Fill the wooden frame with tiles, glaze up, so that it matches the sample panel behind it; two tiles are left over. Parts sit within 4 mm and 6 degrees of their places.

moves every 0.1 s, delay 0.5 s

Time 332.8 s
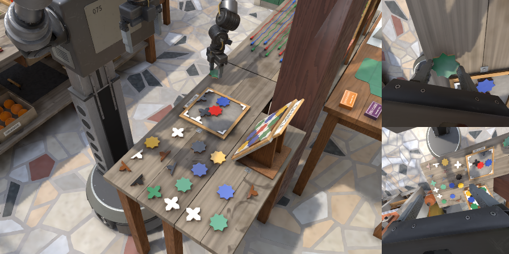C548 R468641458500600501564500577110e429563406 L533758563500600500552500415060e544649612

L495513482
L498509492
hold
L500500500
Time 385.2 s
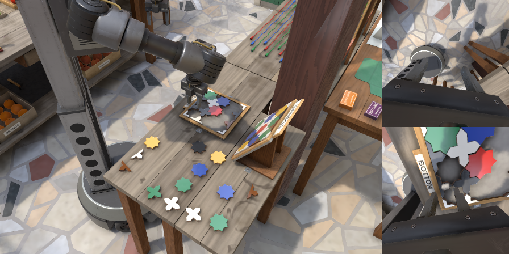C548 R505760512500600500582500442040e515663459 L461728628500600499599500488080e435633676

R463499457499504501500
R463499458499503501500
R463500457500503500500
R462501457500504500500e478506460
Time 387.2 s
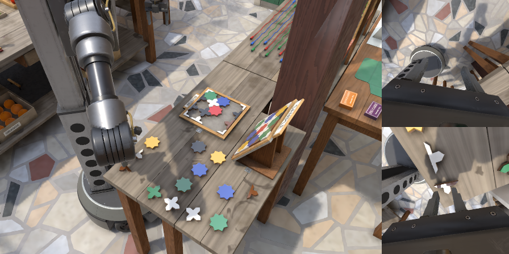C548 R435761433500600500565500424031e454658375 L461728628500600499599500489080e435633676

R500514499
R500515499
R500512499
R500507500
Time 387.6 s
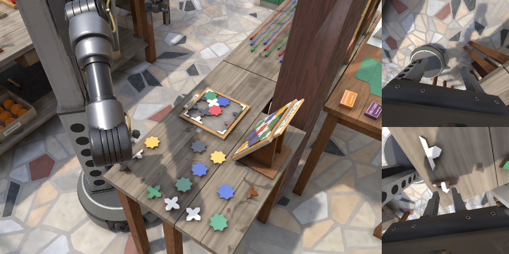C548 R434763431500600500565500424031e453658375 L461728627500600500599500489080e435633676

R500504500
hold
hold
R500500500500501500478
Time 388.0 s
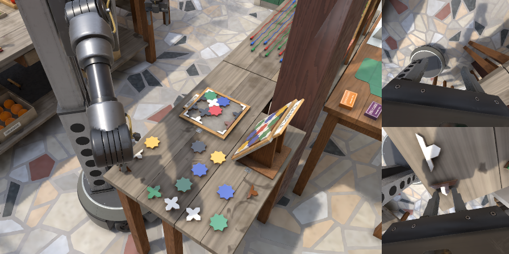C548 R434767431500600500565500424031e453661376 L461728627500600500599500488080e435633676

hold
R500500500500500500500
hold
R500499500
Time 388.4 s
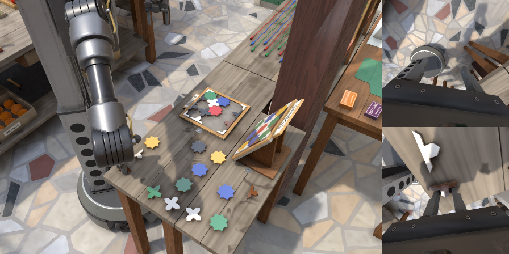C548 R434769431500600500565500424031e453662377 L461728628500600499599500488080e435633676

R500494500
R501487501
R510482508
R521481516500499500500
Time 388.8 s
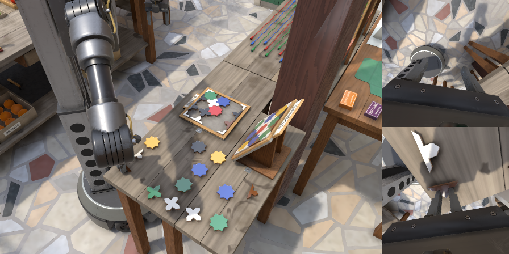C548 R434769431500600500565500424018e453662377 L461728627500600500599500488080e435633676

R532484526500498500500e532503512
R539488532500497500500
R544491534499497500500
R546492533499497501500
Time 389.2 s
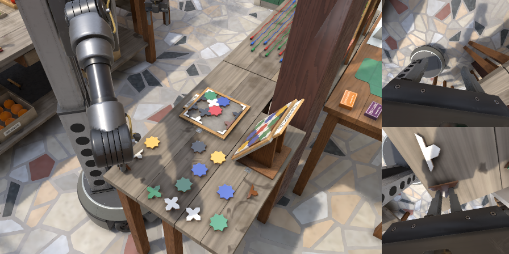C548 R434766431500600500565500424018e453661376 L461728627500600500599500488080e435633676

R546494532498497501500
R545496533498497500500
R546497535
R546498535499498500500
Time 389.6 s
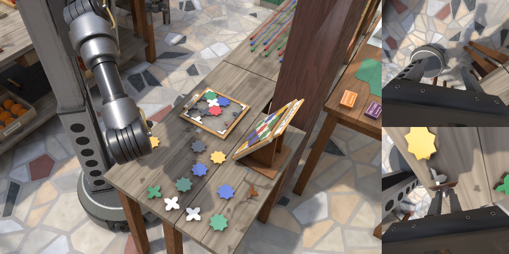C548 R448760442501600501567500426018e463661380 L461728627500600500599500488080e435633676

R546498535499497500500e536496541
R544498535500497500500e531494538
R544498536500497500500
R544499535500497500500
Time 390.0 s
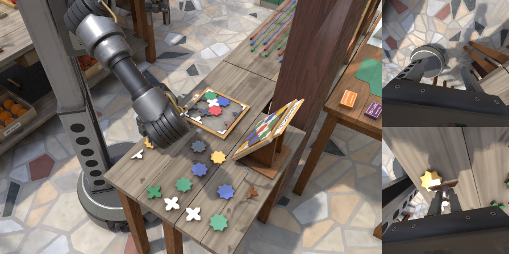C548 R466757456500600501570500428018e486667397 L461728628500600500599500488080e435633676

R545499536500497500500
R544500535500497500500
R544500535
R545500536500498499500
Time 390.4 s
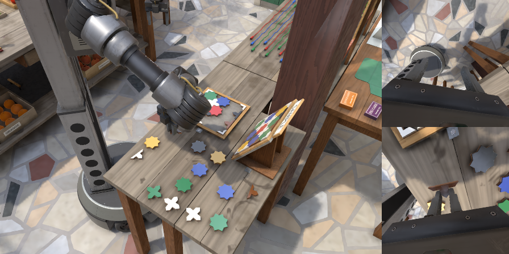C548 R485757470500600500572500431018e501666414 L461728628500600500599500488080e435633676

R544500535500497499500
R544501536501497500500
R545502536501497500500
R544503535500497499500
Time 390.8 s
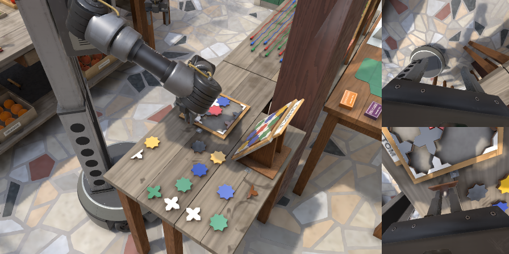C548 R503757485499600500575500434018e509664428 L461728628500600500599500489080e435633676

R544504535500497499500
R543505534
R539506531500498499500
R534507527500497499500
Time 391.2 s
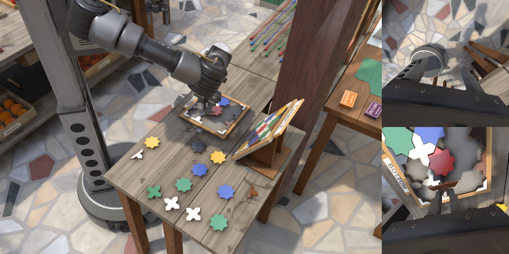C548 R522757499499600500577501437018e514662443 L461728628500600500599500488080e435633676

R525508519
R517509512
R508506506
hold
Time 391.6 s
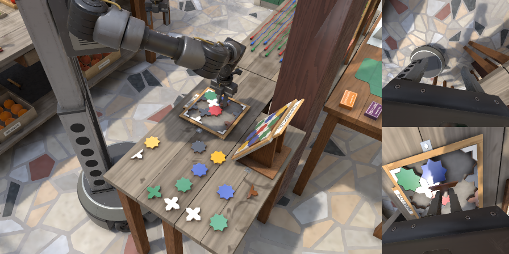C548 R540759513499600500580501440018e516661463 L461728628500600500599500488080e435633676

hold
hold
hold
R500501500
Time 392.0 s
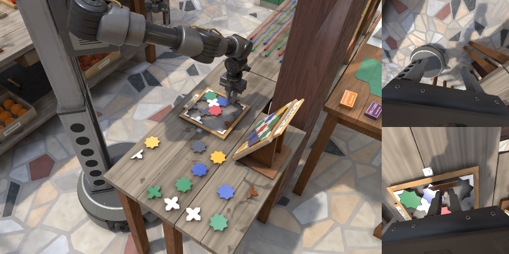C548 R549763521500600500581500442018e513661483 L461728628500600499599500488080e435633676

R500502499500499500500
R500504499
R501504498
R500504499
R500504500
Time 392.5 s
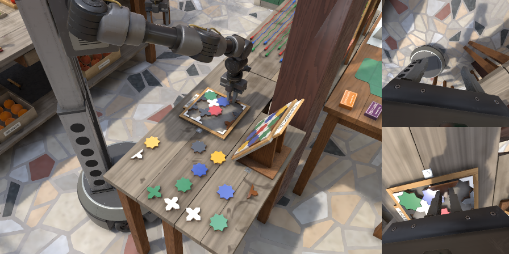C548 R549763521500600500581500442018e512661485 L461728627500600500599500488080e435633676

R499504500
R499503500
R500502500
hold
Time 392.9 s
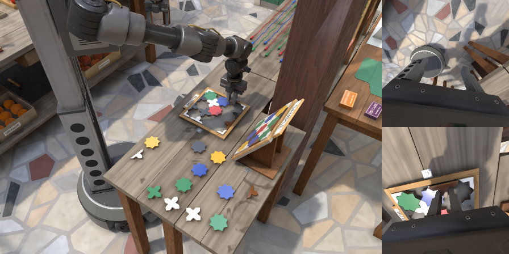C548 R550764520500600500582500442018e512662485 L461728628500600499599500489080e435633676

hold
hold
R500500500500500500510
R500500500500500500507
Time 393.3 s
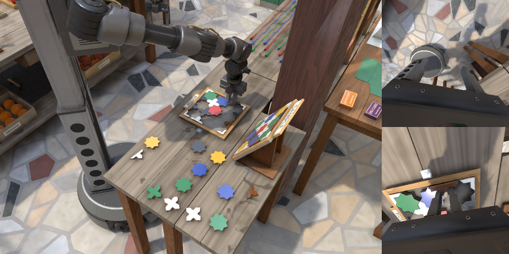C548 R549766520500600500582500442018e511663487 L461728628500600499599500489080e435633676

hold
hold
R500499500
R500492500
R498485498
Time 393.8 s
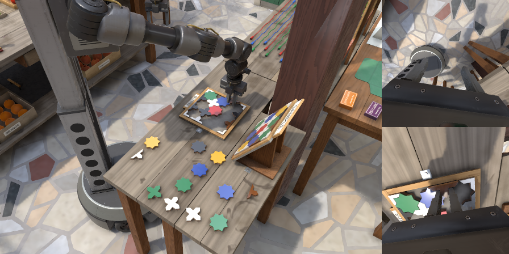C548 R550766520500600500582500442018e511663487 L461728628500600499599500488080e435633676

R489483490
R477484482500501500520
R466487473
R459491468500502501500
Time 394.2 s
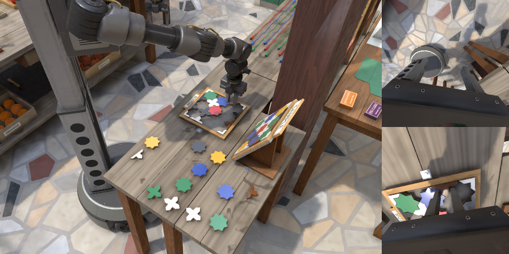C548 R550766521500600500582500442025e511663487 L461728628500600499599500488080e435633676

R454494465500502501500
R453496465500502501500e496504450
R453497466500502501500e494503455
R453499465500502501500e492504458
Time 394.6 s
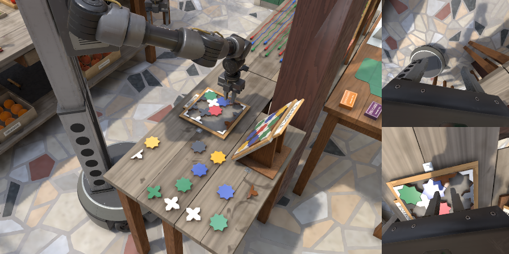C548 R545760517501600500581499442025e516660474 L461728628500600499599500488080e435633676

R453500464500502501500
R454499465500502501500
R454500465500503501500
R454500466
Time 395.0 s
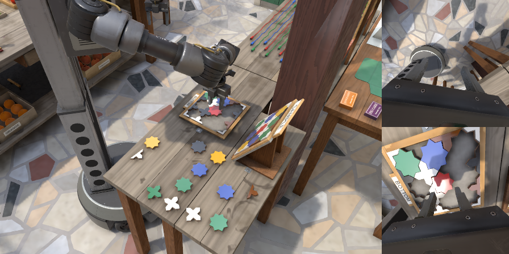C548 R528756504501600500580500440045e516661451 L461728627500600499599500489080e435633676

R454501465499502500500
R455501466500502500500
R454502466500502501500
R453503465500502501500
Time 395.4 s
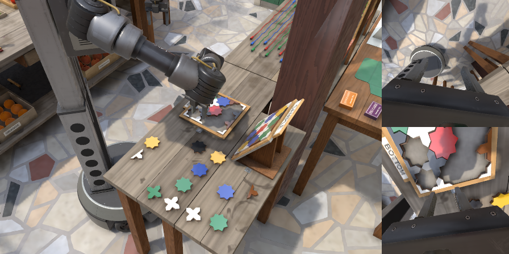C548 R508756490500600500578500438045e512663434 L461728627500600499599500488080e435633676

R454504466500502500500
R454505465500502500500
R455505466500502500500e468503464
R454506466500502501500e462500461
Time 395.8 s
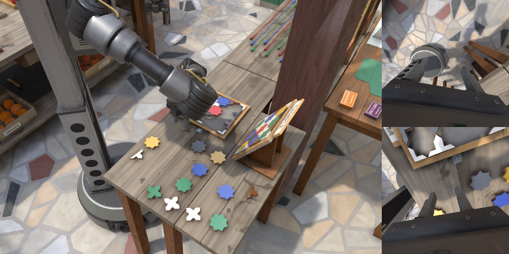C548 R490756476501600500576500435045e505666421 L461728628500600499599500488080e435633676

R458508470500502501500e457498460
R464510474500502500500e455496461
R475510481
R484510488500501500500
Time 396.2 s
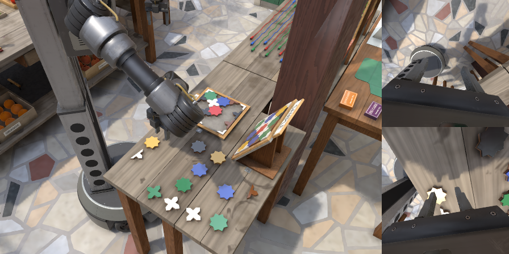C548 R471757462500600500574500433045e494669407 L461728627500600499599500488080e435633676

R494507495501501500500
R499503499
hold
hold
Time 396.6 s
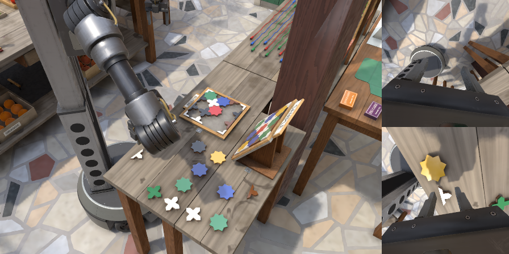C548 R454760450499600500572500431045e478669392 L461728627500600500599500488080e435633676

hold
R499506500
R499513499
R500515499
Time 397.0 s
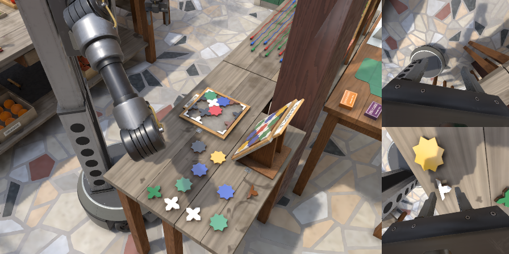C548 R450763446500600500571500430045e471668387 L461728628500600499599500488080e435633676

R501512500
R500507500
R499504501
hold
